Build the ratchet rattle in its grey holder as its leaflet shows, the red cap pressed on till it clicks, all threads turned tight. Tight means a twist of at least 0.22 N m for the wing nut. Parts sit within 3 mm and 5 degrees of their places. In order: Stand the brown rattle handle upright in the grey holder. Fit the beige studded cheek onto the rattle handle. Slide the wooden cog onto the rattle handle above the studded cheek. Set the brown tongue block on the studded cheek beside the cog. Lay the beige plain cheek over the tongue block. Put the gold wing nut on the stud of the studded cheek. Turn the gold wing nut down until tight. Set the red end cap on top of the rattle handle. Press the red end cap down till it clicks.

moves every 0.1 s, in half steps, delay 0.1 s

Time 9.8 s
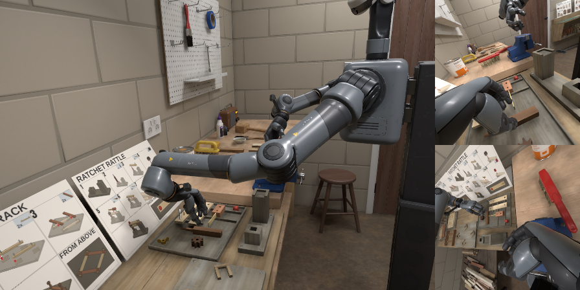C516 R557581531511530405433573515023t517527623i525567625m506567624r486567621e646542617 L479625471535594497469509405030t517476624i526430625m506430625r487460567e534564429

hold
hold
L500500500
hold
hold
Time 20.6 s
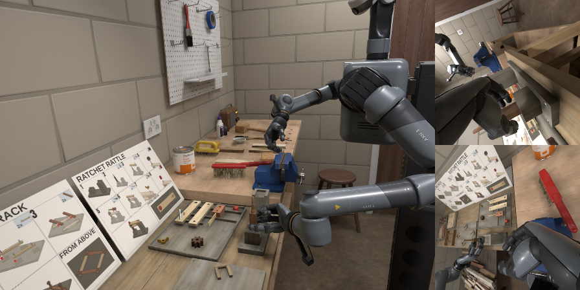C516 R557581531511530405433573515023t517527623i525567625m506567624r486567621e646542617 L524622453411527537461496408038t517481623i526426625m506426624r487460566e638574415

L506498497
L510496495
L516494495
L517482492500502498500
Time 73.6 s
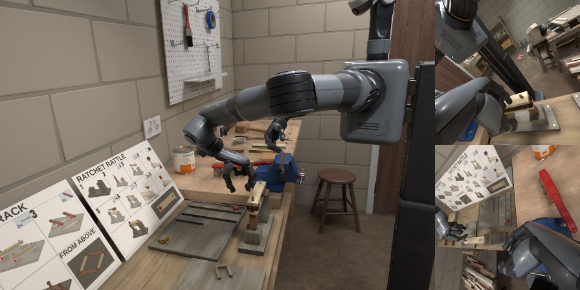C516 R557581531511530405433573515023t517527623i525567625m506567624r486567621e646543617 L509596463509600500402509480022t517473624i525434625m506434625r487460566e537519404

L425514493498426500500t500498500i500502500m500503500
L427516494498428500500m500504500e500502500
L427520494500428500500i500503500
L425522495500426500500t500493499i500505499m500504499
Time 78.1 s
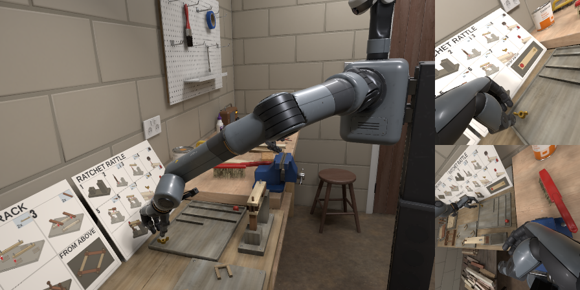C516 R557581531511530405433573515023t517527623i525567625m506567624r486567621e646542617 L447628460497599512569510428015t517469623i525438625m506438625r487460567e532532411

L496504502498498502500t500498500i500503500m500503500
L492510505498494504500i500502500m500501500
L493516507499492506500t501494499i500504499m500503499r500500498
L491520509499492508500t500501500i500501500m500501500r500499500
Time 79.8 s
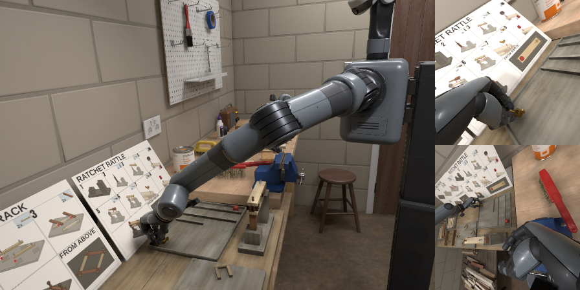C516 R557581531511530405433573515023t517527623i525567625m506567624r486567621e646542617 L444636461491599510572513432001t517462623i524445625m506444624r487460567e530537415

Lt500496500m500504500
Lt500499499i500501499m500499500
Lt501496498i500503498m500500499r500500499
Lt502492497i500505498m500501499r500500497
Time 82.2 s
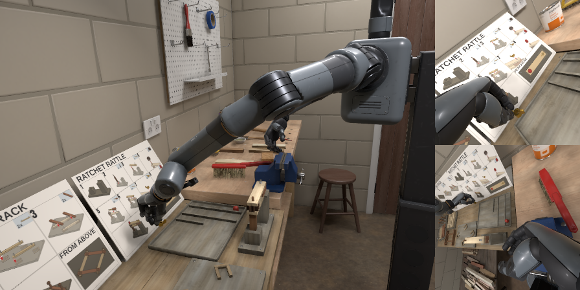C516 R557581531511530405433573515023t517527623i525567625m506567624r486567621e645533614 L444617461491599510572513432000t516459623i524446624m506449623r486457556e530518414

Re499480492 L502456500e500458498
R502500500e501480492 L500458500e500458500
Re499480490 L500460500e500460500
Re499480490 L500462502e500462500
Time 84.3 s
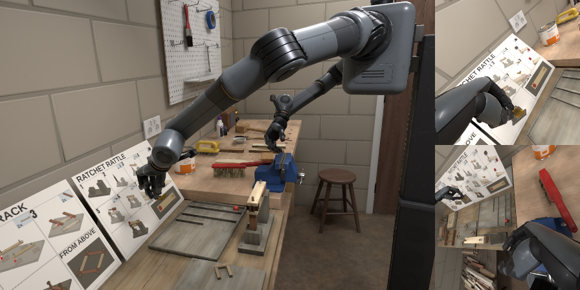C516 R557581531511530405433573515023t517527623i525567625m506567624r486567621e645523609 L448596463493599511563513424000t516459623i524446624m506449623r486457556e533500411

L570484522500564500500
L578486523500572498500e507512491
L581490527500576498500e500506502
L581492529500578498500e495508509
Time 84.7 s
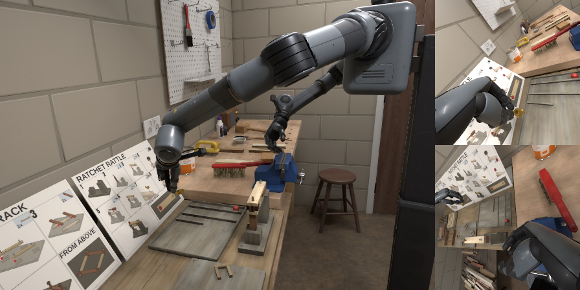C516 R557581531511530405433573515023t517527623i525567625m506567624r486567621e645523609 L464593467498599512518513402000t516459623i524446624m506449623r486457556e535502408

L583494529500578498500e491510513
L585496529500578498500
L585494529500578498500
L585496527500578498500
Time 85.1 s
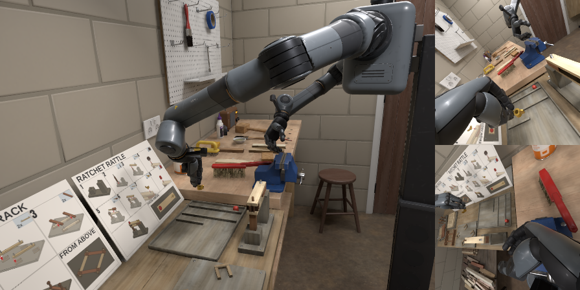C516 R557581531511530405433573515023t517527623i525567625m506567624r486567621e645523609 L482592473505599511463512408000t516459623i524446624m506449623r486457556e534504410

L583496529500578498500
L583498529498578498500e484506526
L585498529498578498500e482504528
L585498527498578498500e484506528
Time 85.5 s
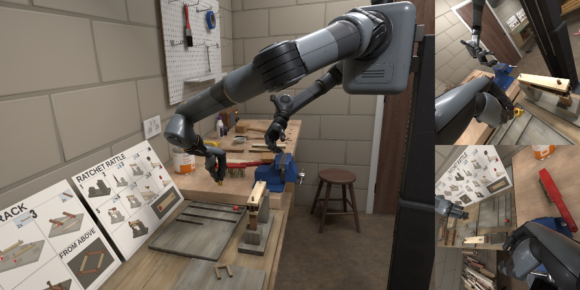C516 R557581531511530405433573515023t517527623i525567625m506567624r486567621e645523609 L500592478511599506419512443000t516459623i524446624m506449623r486457556e531505415

L587498528500578498500e485510529
L587498528500578498500
L585498527498576498500
L583500527498574498500
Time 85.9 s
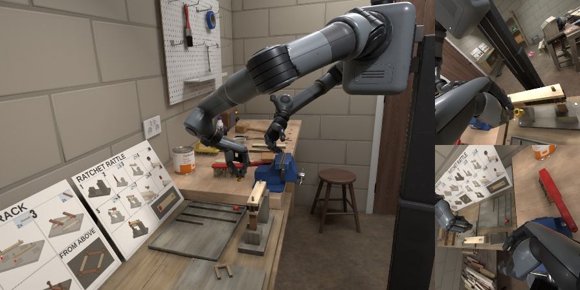C516 R557581531511530405433573515023t517527623i525567625m506567624r486567621e645523609 L518591484513599499401512496000t516459623i524446624m506449623r486457556e529508421

L581502525500572498500
L568502522500562500500
L554502517500550500500e491510533
L535502511500532500500
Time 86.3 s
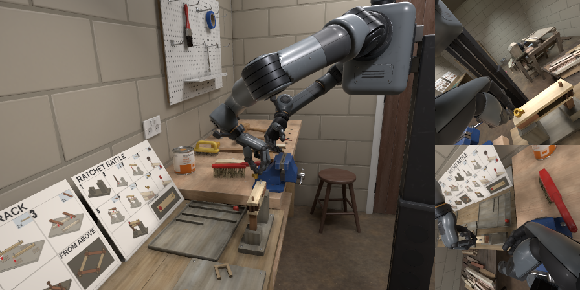C516 R557581531511530405433573515023t517527623i525567625m506567624r486567621e645523609 L533592488511599493410513541000t516459623i524446624m506449623r486457556e527511428

L516502505500514500500t503493498
L506502501
L502500500500500498500
hold
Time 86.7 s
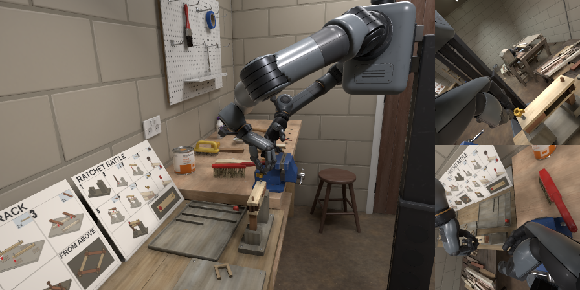C516 R557581531511530405433573515023t517527623i525567625m506567624r486567621e645523609 L535592489510599492413513547000t517459623i524446625m506449622r486457556e526512430

L500500500500500500500
hold
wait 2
L500502500
L500504502500500502500
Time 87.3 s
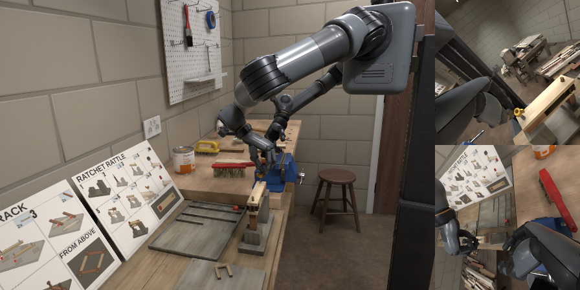C516 R557581531511530405433573515023t517527623i525567625m506567624r486567621e645523609 L535593489510599492413513547000t517459623i524446625m506449622r486457556e526512430

L500506502498500502500
L500506502498500502500
L500504502
hold
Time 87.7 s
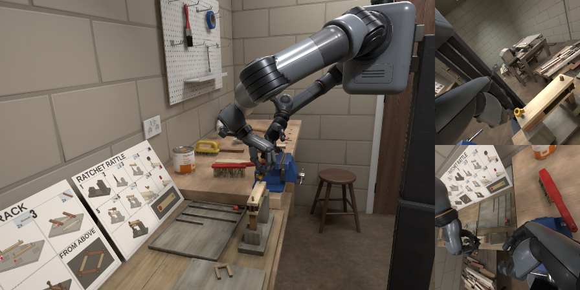C516 R557581531511530405433573515023t517527623i525567625m506567624r486567621e645523609 L535594489509599491413512547000t517459623i524446625m506449622r486457556e526513431

hold
hold
hold
L500500500
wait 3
L500502500500500502500
L500504498
L502506498
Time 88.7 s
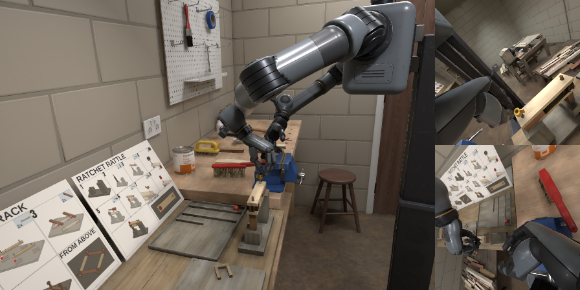C516 R557581531511530405433573515023t517527623i525567625m506567624r486567621e645523609 L535594489508599491413511547000t517459623i524446625m506449622r486457556e527513431

L502508500
L502510500
L500510500
L500508500
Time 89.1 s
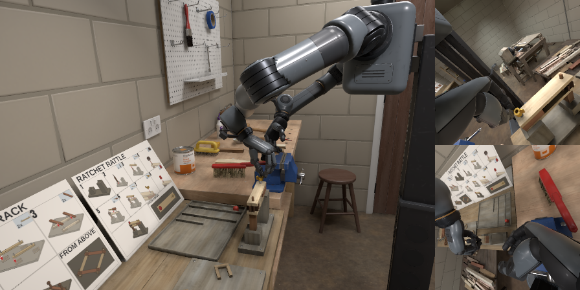C516 R557581531511530405433573515023t517527623i525567625m506567624r486567621e645523609 L535596489508599491413511547000t517459623i524446625m506449622r486457556e527514431

L500506500
hold
hold
Lt501494498i500506498
Lt500498499i500502499
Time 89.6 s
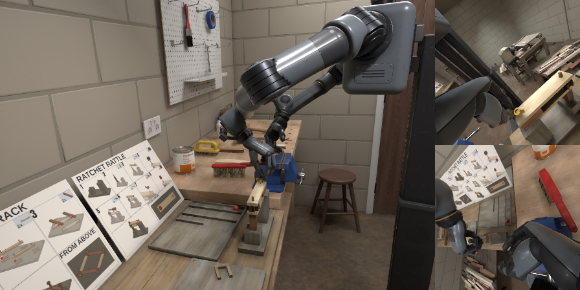C516 R557581531511530405433573515023t517527623i525567625m506567624r486567621e645523609 L535597489508599491413511547000t517460623i524445625m506449622r486457556e527514431

Lt500501500i500499500m500499500
Li500499500m500498500
Lt500502500i500498500m500497500
Lt500503500i500498500m500497500
Lt500507500i501494500m500494501r500501502
Lt500509500i501491500m500491501r500502505
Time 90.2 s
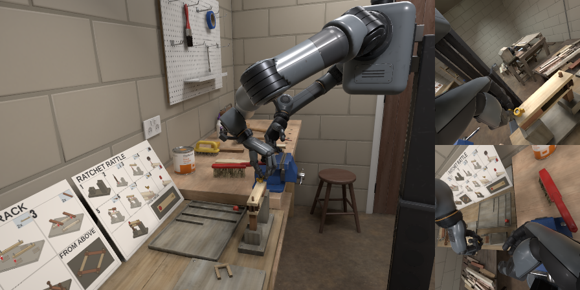C516 R557581531511530405433573515023t517527623i525567625m506567624r486567621e645523609 L535597489508599491413511547003t517463623i524443625m506445623r486457556e527514431

Lm500491502r500503506
Lr500502507
Li500499500m500497501r500501505
Lt500501500r500500504
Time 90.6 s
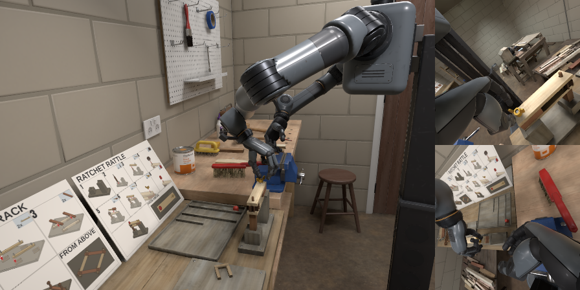C516 R557581531511530405433573515023t517527623i525567625m506567624r486567621e645523609 L535597489508599491413511547018t516470623i525435625m506436624r487460564e527514431

L500498500m500499500
L500486500
L500476498500496502500r500500501
L495478494503476506500
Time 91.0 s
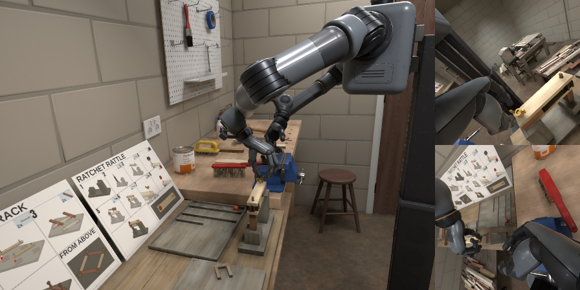C516 R557581531511530405433573515023t517527623i525567625m506567624r486567621e645523609 L535594489508599492412511546019t516471623i525435625m506435624r487460566e527513430

L491486491507454509500
L487490489509442513500
L487492489507438513500
L491496493505418508500
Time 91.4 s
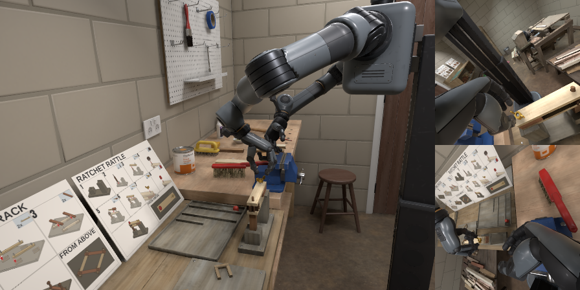C516 R557581531511530405433573515023t517527623i525567625m506567624r486567621e645523609 L532592488501600498400501509019t516471623i525435625m506435624r487460567e530507418

L496498498502396504500e532458433
L496498500500386502500
L496498500500390500500
L498500498502402500500
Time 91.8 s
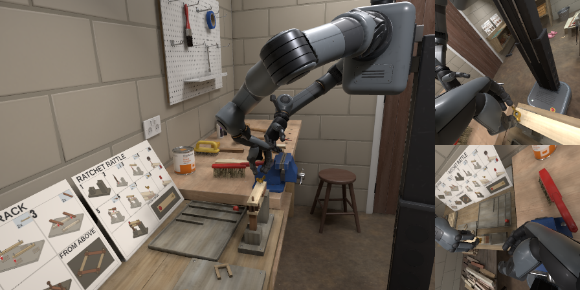C516 R557581531511530405433573515023t517527623i525567625m506567624r486567621e645523609 L531592487499600499423499436019t516471623i525435625m506435624r487460567e538498404

L498500498502414500500
L498502498500422500500
L500502498500430500500
Re502500500 L502500500500436502500e532490473
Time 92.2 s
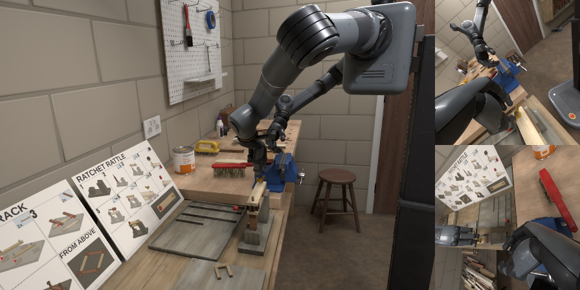C516 R557581531511530405433573515023t517527623i525567625m506567624r486567621e645523609 L530592487500600498472499404019t516471623i525435625m506435624r487460567e544490397

L504500502502440502500e545522466
L506500501502444500500
L504500498502462500500
hold
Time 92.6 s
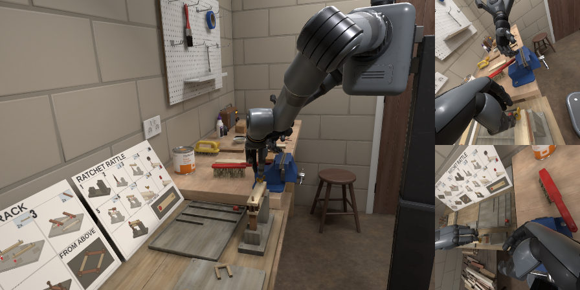C516 R557580531511530405433573515023t517527623i525567625m506567624r486567621e645524609 L531592487500600499510499401019t516471623i525435625m506435624r487460567e552495391

hold
hold
hold
L500500500
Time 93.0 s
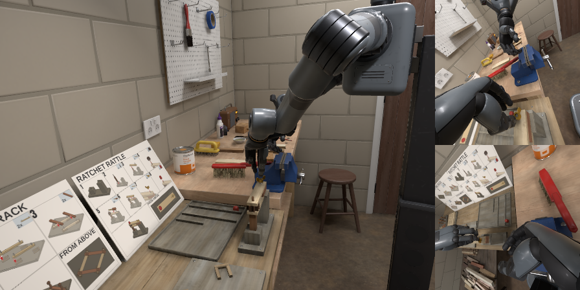C516 R557581531511530405433573515023t517527623i525567625m506567624r486567621e645524609 L531592487500600500511500401019t516471623i525435625m506435624r487460567e553495391

hold
hold
L500512498498498502500
L502522498498500504500
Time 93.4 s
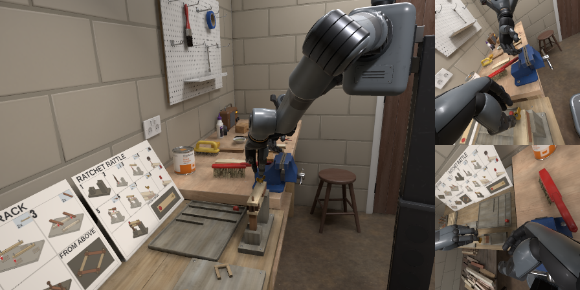C516 R557581531511530405433573515023t517527623i525567625m506567624r486567621e645524609 L531593487499600499512499401019t516471623i525435625m506435624r487460567e553497391

L502522498498522502500e491512509
L500518500500548502500
L498512500500560500500
L496506500498562500500
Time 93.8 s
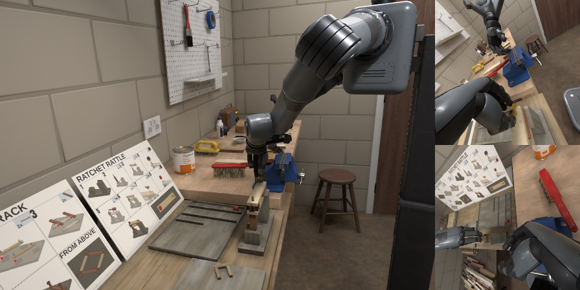C516 R557581531511530405433573515023t517527623i525567625m506567624r486567621e645523609 L531597486498600499483499401019t516471623i525435625m506435624r487460567e547495395

L500498504498568498500
L504496504498574498500
L504496502500578498500
L504498502498586498500
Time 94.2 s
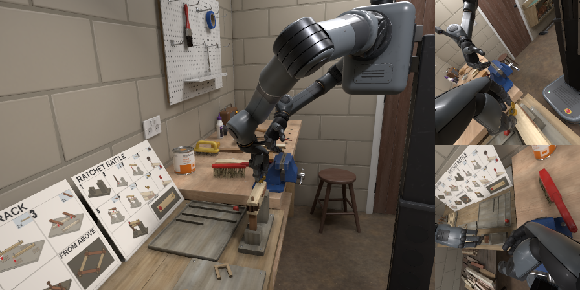C516 R557581531511530405433573515023t517527623i525567625m506567624r486567621e645523609 L531597487497600499436498423020t517472623i525435625m506435624r487460567e540499402

L504498502498596498500t500499500
L502500502498604498500
L502500500496610498500t500499501
L502500500496612500500
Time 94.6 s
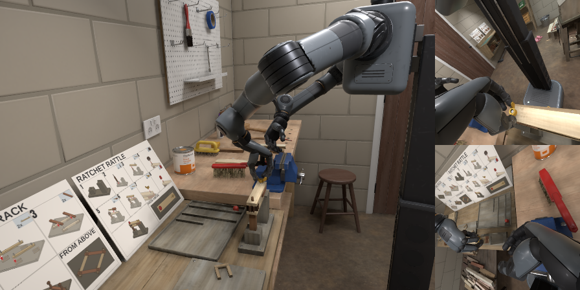C516 R557581531511530405433573515023t517527623i525567625m506567624r486567621e645523609 L532597487498600500401498487021t517472624i525435625m506435624r487460567e533508414

L504498498496612500500
L504498496496610500500e470510567
L501500494496612500500t500498499
L499500494496612500500
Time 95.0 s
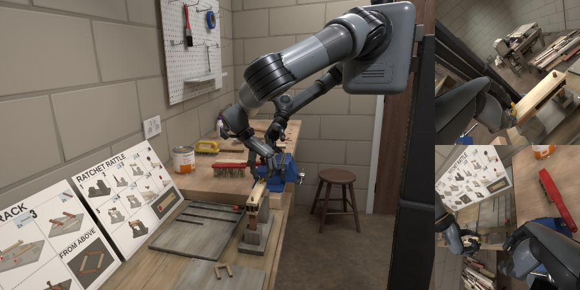C516 R557581531511530405433573515023t517527623i525567625m506567624r486567621e645523609 L532597487498600500423499563021t517472624i525435625m506435624r487460567e527511427

L500500496496612500500e486502541
L500500496498610500500e481484538
L500500496498610498500t499499499e474458541
L499500494498610498500i500501500e471440539
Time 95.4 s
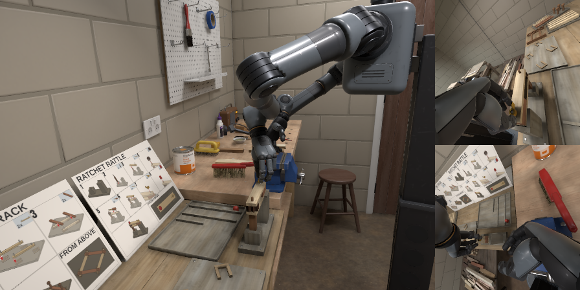C516 R557581531511530405433573515023t517527623i525567625m506567624r486567621e645524609 L532597486498600499495501600020t517472624i525435625m506435624r487460567e523508436

L499496494498574500500e477442536
L502490498500486500500
L500482502502412502500
L500480502502382500500t500499500
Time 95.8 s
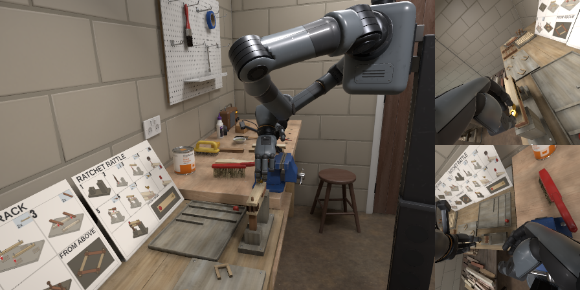C516 R557581531511530405433573515023t517527623i525567625m506567624r486567621e645523609 L532595486497600500497500600019t516471623i525436625m506435624r487460567e521501439

L500484504500378500500t500500501i500499500
L500492504500376500500
L500496504502378500500
L500498502502376500500
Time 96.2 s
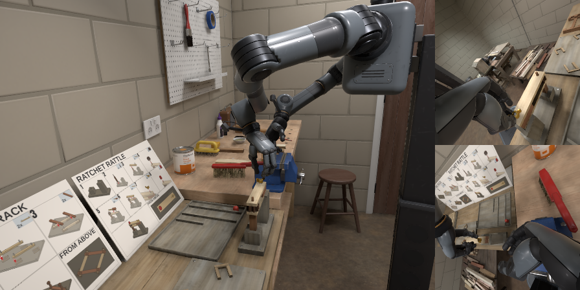C516 R557581531511530405433573515023t517527623i525567625m506567624r486567621e645523609 L532593487497600499421499561019t516471624i525435625m506435624r487460567e523500430

L500500502502378500500
L498500502502376500500e530472427
L496500500502378502500
L496500498502378502500
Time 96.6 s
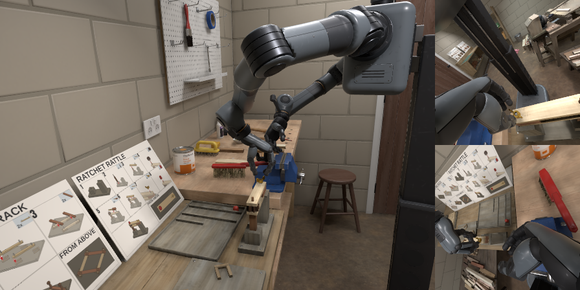C516 R557581531511530405433573515023t517527623i525567625m506567624r486567621e645524609 L532593487497600498403497477019t516471624i525435625m506435624r487460567e529495416

L498498498504382500500
L498498498504396500500
L498500498502410500500
L500500498502426500500
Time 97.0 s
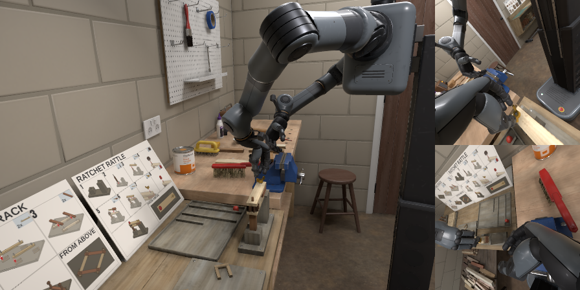C516 R557581531511530405433573515023t517527623i525567625m506567624r486567621e645523609 L531593487498600498445497416019t516471624i525435625m506435624r487460567e537488404

L498500498502436502500
L500502498502444502500
L502504500504452500500
L504508500504456500500
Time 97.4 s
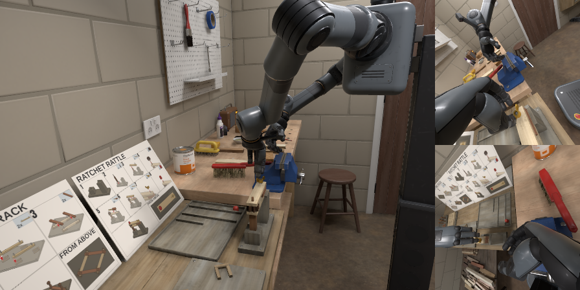C516 R557581531511530405433573515023t517527623i525567625m506567624r486567621e645524609 L531593487498600498484498401019t516471624i525435625m506435624r487460567e542486399

L504512498502458500500
L502512498
L500512500500510500500
L496510502500536500500
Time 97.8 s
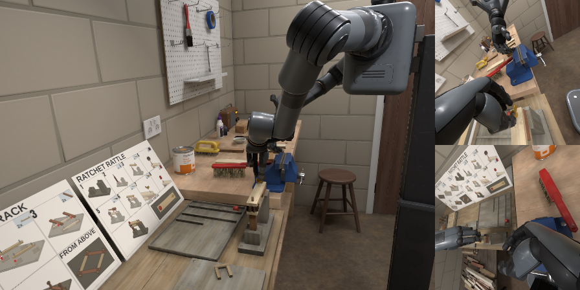C516 R558580531511530405433573515023t517527623i525567625m506567624r486567621e645523609 L532596486498600499498499400019t516471624i525435625m506435624r487460567e545490396

L494510503500544500500
L496506500498544500500
L500502500498546500500
L504500500498548500500
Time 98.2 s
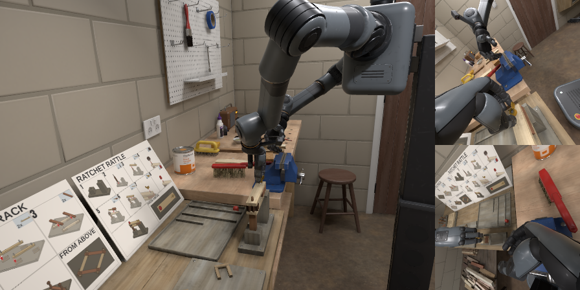C516 R557581531511530405433573515023t517527623i525567625m506567624r486567621e645523609 L531597487497600499466498406020t517471624i525434625m506435624r487460567e537485404

L504498500500554498500i500501500
L504498502498568498500t500500499
L502500504498584498500
L502500504498602498500t500500499e461534560
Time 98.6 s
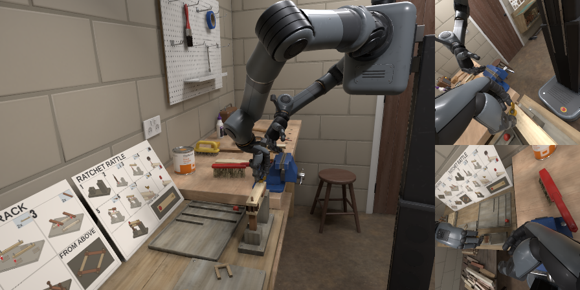C516 R557581531511530405433573515023t517527623i525567625m506567624r486567621e645523609 L531597487497600499425498434020t517471623i525434625m506435624r487460567e532490410

L502500502498616498500i500502499
L504500502496620498500
L504500500496620498500e467526575
L502498498498620500500m500501500
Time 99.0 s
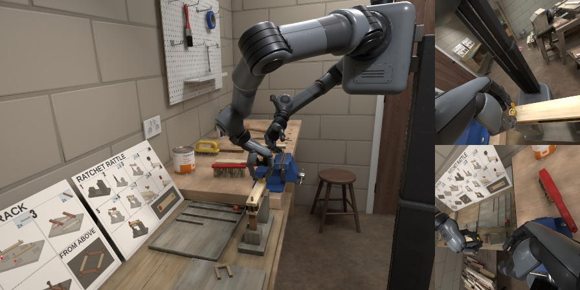C516 R557581531511530405433573515023t517527623i525567625m506567624r486567621e645523609 L532597487499600500401499514021t517472623i525435624m506435624r487460567e524496426

L502500496498620500500t500494499i500503500m500503499r500500498e478512568
L502500496496620500500t500490498i500505499m500505498r500500497
L502500496496620500500t501489497
L502500496498622500500t500493498r500500497e490500545
